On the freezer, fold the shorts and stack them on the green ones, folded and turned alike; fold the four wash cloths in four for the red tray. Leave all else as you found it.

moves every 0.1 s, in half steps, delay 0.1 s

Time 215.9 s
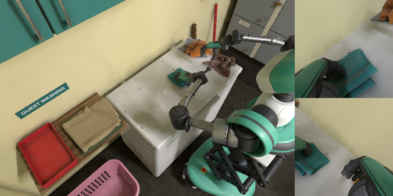C556 R593729488486599494418492556055t515512624i521582625m504582625r487582621l472584609e704694468 L554761465493598516566517426069t515495624i521411626m504411625r487411622l473411609e532708364

Lt502473498i499514500m500508500l500503500
L499502502t503463492i499522498m501513499r500506500l499504500
L497502500502500501500t499506500i500500499m500501500r500502500l499502500
L497504500t499507502i501502500m500500501r500505500l500504500
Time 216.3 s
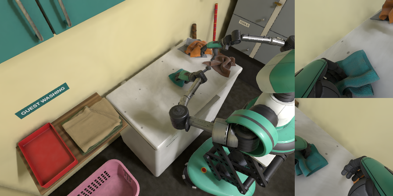C556 R593729488486599494418492556055t515512624i521582625m504582625r487582621l472584609e704694468 L554761465493598516566517426026t517465621i520426625m504421624r488418622l472416609e532708364

L497504500502498501500t499503502i500504500m500502501r500506500l500505500
L496504502503498503500t500496500i500506500m500504500r500505500
L497504503t500506500i500501500m500502500r500502500l500502500
L499504502502500501500t499503500i501500500r500505500l500504500
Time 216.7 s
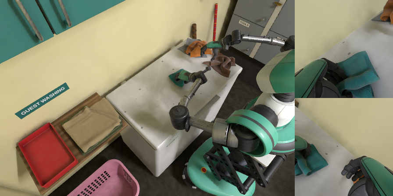C556 R593729489486599494418492556055t515512624i521582625m504582625r487582621l472584609e704694468 L553761466491598518566519427033t515473624i521427625m504423625r488422622l472421609e533709364

L497502500503500503500t500495499i500503500m500501500r500507500l500507500
L497504500503500503500t501483497i500508499m500504500l500506500
L499504502505500504500t503473491i499514497m500507499
L499502502505500504500t504464483i499521493m500511497r500504500l500502500
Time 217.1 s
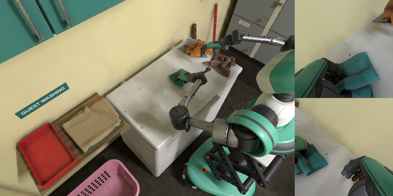C556 R593729488486599494418492556055t515512624i521582625m504582625r487582621l472584609e704694468 L553761466489597521565523428017t516461621i521432625m504427624r488428622l472427609e533709364

L500502500506500505500i499520493m500510497r500505500l500503500
L498502499508498507500t503479489i500518494m500508498l500503500
L498502499508498507500t503478488i500520494m500508498r500504500l500503500
L500502500508500507500t504476487i500521493m500508498l500503500
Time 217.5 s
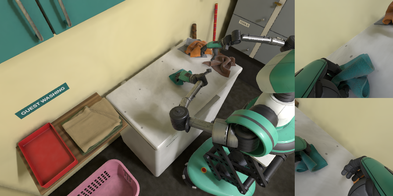C556 R593729488486599494418492556055t515512624i521582625m504582625r487582621l472584609e704694468 L552761467484595526564530430008t517455619i521433624m504432624r488432622l472431609e533710363

L500502500508500507500t503475486i499522493m501509498r500503499l500503500
L498502499509498508500i499523492r500503499
L500502497511498509500t503475485i499524492m500510497r500503499l500502500e500502500
L501502498512500511500t504474485m500510497r500503500l500502500
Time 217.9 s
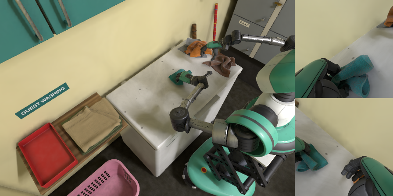C556 R593729488486599494418492556055t515512624i521582625m504582625r487582621l472584609e704694468 L552761467478592532563538432007t517454619i521432625m504432624r487434622l472434609e533711363

L501502498511500509500i499525491r500503500
L501502498509500508500r500503500
L501502498506500505500t504474484m500511496l500501500
hold
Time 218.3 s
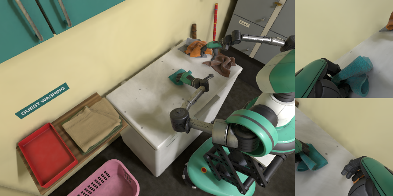C556 R593729488486599494418492556055t515512624i521582625m504582625r487582621l472584609e704694468 L552761467473588538560546435006t517453619i520432625m504432625r487435622l472435609e533713363

L500500500
Lr500503499
hold
hold
Li500526490
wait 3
L503484497503498503500
L502468494505500504500
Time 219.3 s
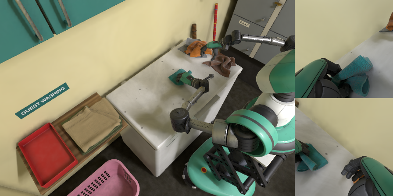C556 R593729489486599494418492556055t515512624i521582625m504582625r487582621l472584609e704694468 L552761467472588538560547435006t517454619i522433625m504433625r487436622l472436609e533712363

L502460491506500505500
L501460493506500505500
L500462494505500504500e491482498
L498462496505498504500e493480499
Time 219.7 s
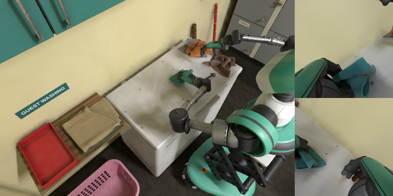C556 R593729488486599494418492556055t515512624i521582625m504582625r487582621l472584609e704694468 L552753465469586541558551437006t517453619i522433626m504433625r487437622l472436609e531710361

L497462495505498504500m501511496
L492462493505498504500
L484464491505498504500t503474485
L478462489505498504500
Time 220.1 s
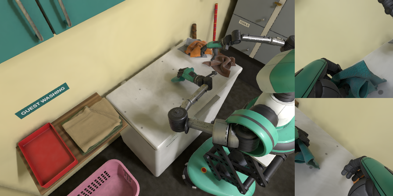C556 R593729489486599494418492556055t515512624i521582625m504582625r487582621l472584609e704694468 L551745464467584544558555439006t518453619i523433626m504432625r487437622l472436609e530707360

L472462486505498504500
L468462482505496504500l500501500e483478477
L462464480505496504500i497526490
L460464479505496504500
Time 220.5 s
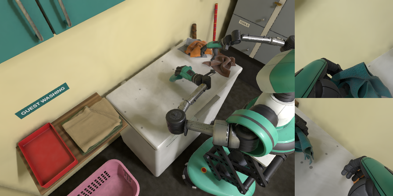C556 R593729489486599494418492556055t515512624i521582625m504582625r487582621l472584609e704694468 L544737461463581546558558443006t517453619i522432626m504432625r487437622l472436609e526703354

L455464479505496504500i498527490
L455466479505496504500
L472478486
L491492495
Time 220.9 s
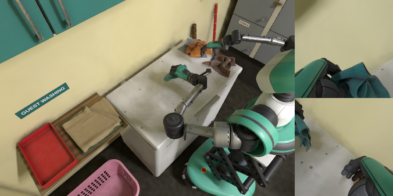C556 R593729488486599494418492556055t515512624i521582625m504582625r487582621l472584609e704694468 L535730456460579547558561446005t516452619i519432626m504432625r487437622l472437609e523700347

Lt505474484
hold
hold
hold
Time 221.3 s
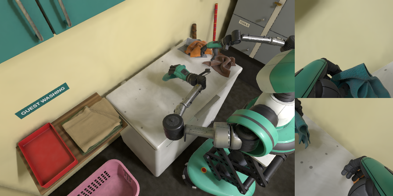C556 R593729489486599494418492556055t515512624i521582625m504582625r487582621l472584609e704694468 L535729456460579547558561446005t516452619i519432626m504432625r487437622l472437609e523700347

hold
hold
hold
hold
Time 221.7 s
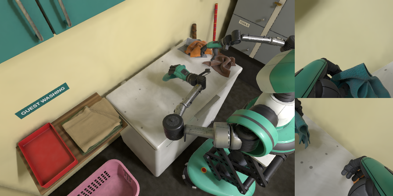C556 R593729489486599494418492556055t515512624i521582625m504582625r487582621l472584609e704694468 L535729456460579547558561446005t516452619i519432626m504432625r487437622l472437609e523700347

hold
L470494479502498501500e490488472
L442488460e483480443
L429486448502498501500e484482425
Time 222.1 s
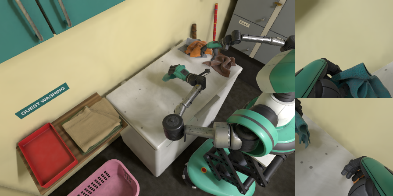C556 R593729489486599494418492556055t515512624i521582625m504582625r487582621l472584609e704694468 L531729454459578547558562447005t516452619i519432626m504432625r487437622l472437609e521698341

L429488448502498501500m501512495e489486424
L432488451502496501500e492486427
L432488453502496501500e497484431
L432488453502496504500e500484433
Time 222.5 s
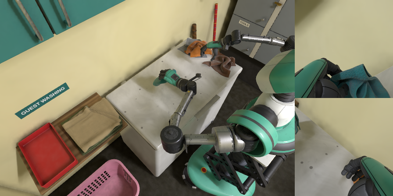C556 R593729488486599494418492556055t515512624i521582625m504582625r487582621l472584609e704694468 L516726443458578547558563448005t516452619i519432626m504432625r487437622l472437609e520695326

L429488451
L429488451502498501500
L430488452502498501500
L432488451502496501500
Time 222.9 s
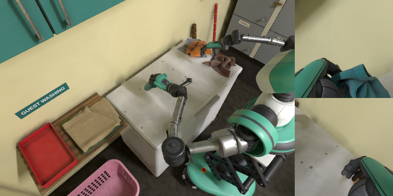C556 R593729488486599494418492556055t515512624i521582625m504582625r487582621l472584609e704694468 L501723432456577547558564449005t516452619i519432626m504432625r487437622l472437609e521692312

L432488451502496501500
L430488452503496503500
L430486452
L430486452502498501500
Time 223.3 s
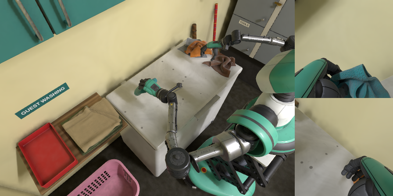C556 R593729489486599494418492556055t515512624i521582625m504582625r487582621l472584609e704694468 L485721422454576547558565452005t516452619i519432626m504432625r487437622l472437609e524690301

L430488452502498501500r500502500
L430488452503496503500
L432488451
L432488451502496501500
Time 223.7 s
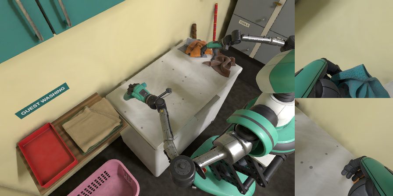C556 R593729488486599494418492556055t515512624i521582625m504582625r487582621l472584609e704694468 L472719413453575547558566453005t515452619i519432626m504432625r487437622l472437609e527689296

L436488455
L460492473502498501500
L485496490
hold
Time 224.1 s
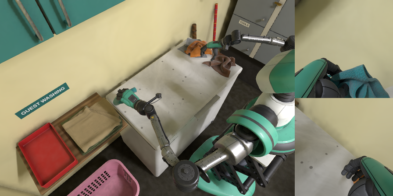C556 R593729488486599494418492556055t515512624i521582625m504582625r487582621l472584609e704694468 L460717404452574547559567454005t515452619i519432626m504432625r487437622l472437609e529688292

hold
hold
B500503500
B499508499
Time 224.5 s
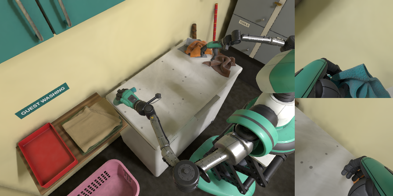C556 R593729489486599494418492556055t515512624i521582625m504582625r487582621l472584609e704694468 L460716404451574546559567455005t515452619i519432626m504432625r487437622l472437609e528688291

B499515497
B499522495
B498528495
B497534494
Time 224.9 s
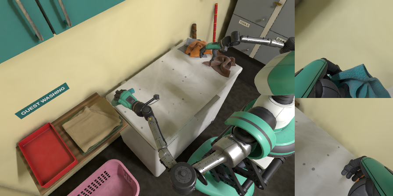C556 R589729484485599494418492557055t515512624i521582625m504582625r487582621l472584609e699694461 L455716401452574547558567454005t515452619i519432626m504432625r487437622l472437609e521688287

B497539493
B497544491
B497548491
B497552490
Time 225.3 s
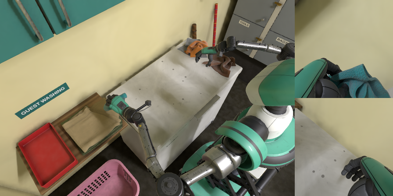C556 R580729473485599494420492559055t515512624i521582625m504582625r487582621l472584609e688694446 L444716392453574548557567453005t516452619i519432626m504432625r487437622l472437609e507688276

B497555490
B496557490
B496559490
B496559489
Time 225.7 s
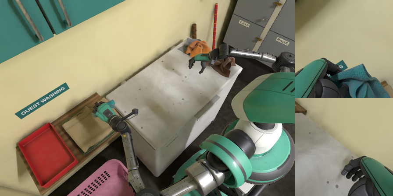C556 R566729458485599494421492561055t515512624i521582625m504582625r487582621l472584609e673694428 L428717381454574549556567451005t516452619i519432626m504432625r487437622l472437609e487688263

B496558489
B496557489
B497555490
B497552490
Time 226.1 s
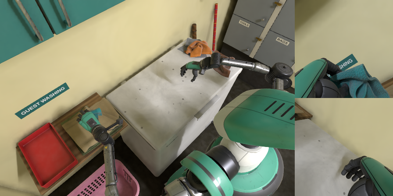C556 R551729442485599495424492564055t515512624i521582625m504582625r487582621l472584609e658694409 L411717370456574551554567449005t516452619i519432626m504432625r487437622l472437609e466688251

B497549491
B497545492
B497540493
B498535493
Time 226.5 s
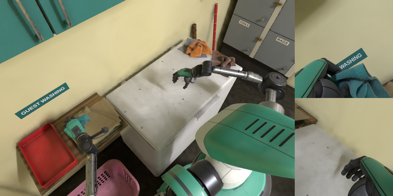C556 R539729430485599496425492566055t515512624i521582625m504582625r487582621l472584609e645694395 L396717362457574552553567448005t516452619i519432626m504432625r487437622l472437609e450688242

B498529494
B499522496
B499515497
B499509498
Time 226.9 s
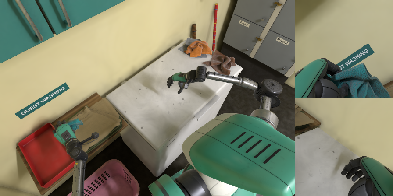C556 R531729423485599496426492567055t515512624i521582625m504582625r487582621l472584609e639694388 L388717357458574553552567447005t516452619i519432626m504432625r487437622l472437609e441688237

hold
hold
hold
hold
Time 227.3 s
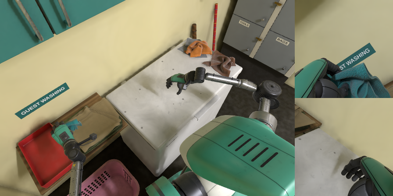C556 R531729423485599496426492567055t515512624i521582625m504582625r487582621l472584609e638694387 L387716357458574553552567447005t516452619i519432626m504432625r487437622l472437609e440688237

hold
hold
hold
hold
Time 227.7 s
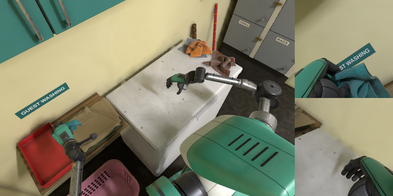C556 R531729423485599496426492567055t515512624i521582625m504582625r487582621l472584609e638694387 L387717357458574553552567447005t516452619i519432626m504432625r487437622l472437609e440688237

hold
hold
hold
L462500492500498500500
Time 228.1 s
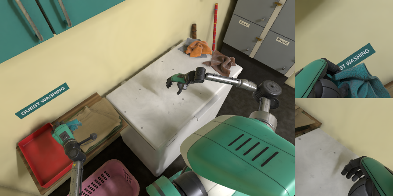C556 R531729423485599496426492567055t515512624i521582625m504582625r487582621l472584609e638694387 L387717357458574553552567447005t516452619i519432626m504432625r487437622l472437609e440688237

L426502482500496500500
L412504481500496500500
L416504483500494500500
L421506486500494500500
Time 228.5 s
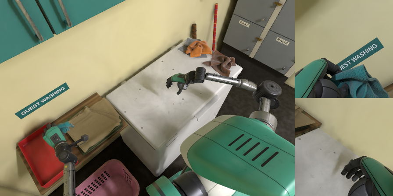C556 R531729423485599496426492567055t515512624i521582625m504582625r487582621l472584609e638694387 L373718354457575551553566448005t516452619i519432626m504432625r487437622l472437609e439689240

L424506488502494501500
L431508493502494501500
L435510493502494501500
L440512497501494503500
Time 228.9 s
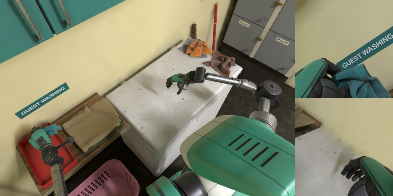C556 R531729423485599496426492567055t515512624i521582625m504582625r487582621l472584609e638694387 L357720352456574550556566450005t516452619i519432626m504432625r487437622l472437609e437690246

L445514500501492503500
L448516507502492501500
L448518509502492501500
L451524513501490503500
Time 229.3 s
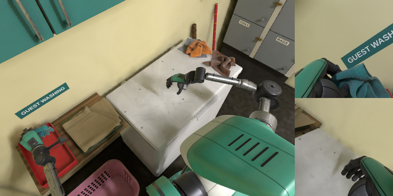C556 R531729423485599496426492567055t515512624i521582625m504582625r487582621l472584609e638694387 L345723352453574548558567453005t516452619i519432626m504432625r487437622l472437609e436693256

L454530515502490504500
L457532515502490504500
L462534514502490504500
L473534511
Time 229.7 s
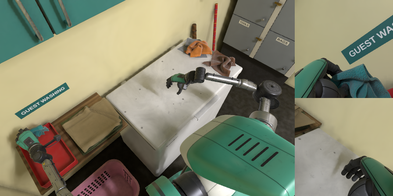C556 R531729423485599496426492567055t515512624i521582625m504582625r487582621l472584609e638694387 L335730355448573546559569458005t515452619i519432626m504432625r487437622l472437609e437701270

L481534507502496501500
L491528503501496503500
L497528501
L499526497
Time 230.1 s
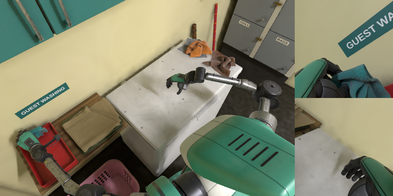C556 R531729423485599496426492567055t515512624i521582625m504582625r487582621l472584609e638694387 L331737356447572544560569460005t515452619i519432626m504432625r487437622l472437609e439706278

L501524496
L504524493
L505522492
L503512495
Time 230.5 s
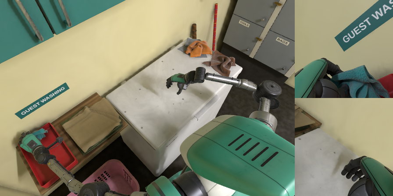C556 R531729423485599496426492567055t515512624i521582625m504582625r487582621l472584609e638694387 L332743355446572544560569460005t515452619i519432626m504432625r487437622l472437609e441710279

hold
hold
hold
hold
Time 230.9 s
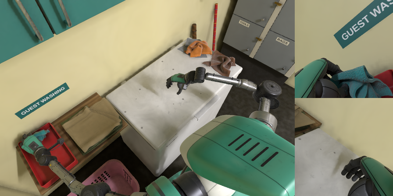C556 R531729423485599496426492567055t515512624i521582625m504582625r487582621l472584609e638694387 L332744355446572544560569460005t515452619i519432626m504432625r487437622l472437609e441711279

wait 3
L503512492498502496500
L508526484497506493500
L510532481496508492500
L510530481496508492500
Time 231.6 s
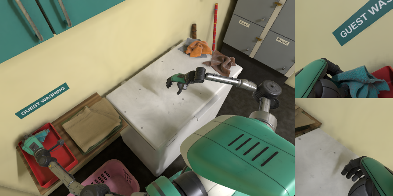C556 R531729423485599496426492567055t515512624i521582625m504582625r487582621l472584609e638694387 L333748353450574545561567457005t515452619i519432626m504432625r487437622l472437609e440710277

L509526482496508492500
L511526483493508493500t505474484
L512524482493510493500
L513522480494510491500
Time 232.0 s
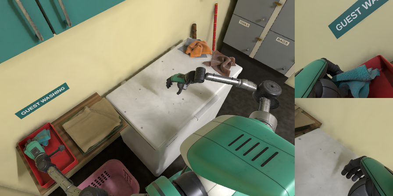C556 R531729423485599496426492567055t515512624i521582625m504582625r487582621l472584609e638694387 L336754349457579544561561450006t516452619i519432626m504432625r487437622l472437609e439709274

L513520480494510491500
L514520483493510493500r501502499
L512516486493508493500
L508510491494506494500l500501500
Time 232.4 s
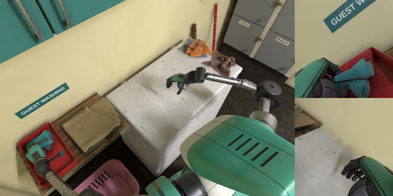C556 R531729423485599496426492567055t515512624i521582625m504582625r487582621l472584609e638694387 L339759345465583543560555443006t516453620i519432626m504433625r487438622l472437609e438707271

L504502493495504497500r500502500
L502502497495502497500t504475486i501526491m501511496
L501500498496500495500t503480490i501523493m500509497
L500500500498500496500t502482491i500521493
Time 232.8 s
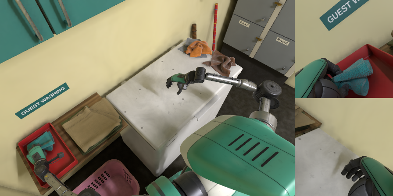C556 R531729423485599496426492567055t515512624i521582625m504582625r487582621l472584609e638694387 L340760344468586541561551439006t517453620i521433626m504433625r487438622l472438609e438705272

L501500498497500498500t500489495i499517495m500507498r500501499l500499500
L501498498497500498500t499504501i499509498m500504499r500498499l500496500
Lt498519504i500500499m500499500r500493499l500492500
L500498500499500497500t498517503i500502499m500502500r500497500l500496500
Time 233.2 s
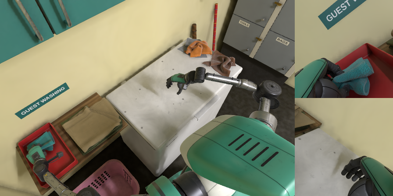C556 R531729423485599496426492567055t515512624i521582625m504582625r487582621l472584609e638694387 L340760344470587539562549438010t517458622i521433626m504434625r487437621l472435609e438704272

L500498500497500498500t498520502i500496499m500496500r500493500l500493500
L502498501t499512501i500499500m501499500r500499500l500498500
L502500501498500499500t499516500i500494500m501492500r500494500l500494500
L500500500t499518500i500493500m500492500r500493500l500493500
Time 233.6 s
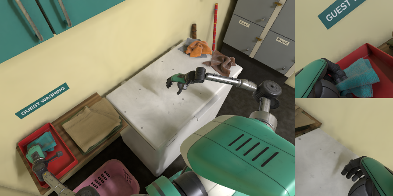C556 R531729423485599496426492567055t515512624i521582625m504582625r487582621l472584609e638694387 L340759344471588538562547438028t515474624i521431625m504431625r487431621l472429609e437703272

Lt499518500m500494500
Lt499515500
Lt499513501
Lt499512501
